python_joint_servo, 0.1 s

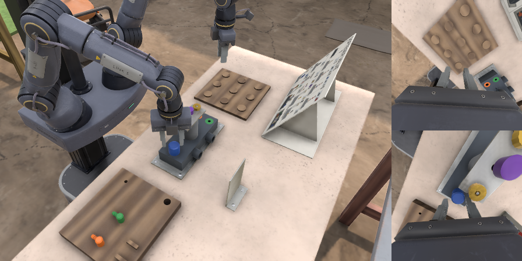R joints -30 38 -17 83 -10 66 70, 509 -97 102, 0 0 -100, 77 64 0, 42. L joints -6 16 -7 88 -19 76 -131, 459 286 176, 0 0 -100, 72 -70 0, 31. Torso joints 436. Base. Camera 890 -570 806, -36 57 -73, 84 54 1
right.servo_j([-0.528, 0.661, -0.305, 1.457, -0.171, 1.146, 1.230])
right.gripper.move(0.042)
left.servo_j([-0.097, 0.285, -0.122, 1.538, -0.325, 1.324, -2.284])
left.gripper.move(0.031)
torso.move(0.436)
base.move(0.000, 0.000, 0.000)

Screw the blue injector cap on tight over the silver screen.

right.servo_j([-0.458, 0.654, -0.195, 1.452, -0.240, 1.161, 0.814])
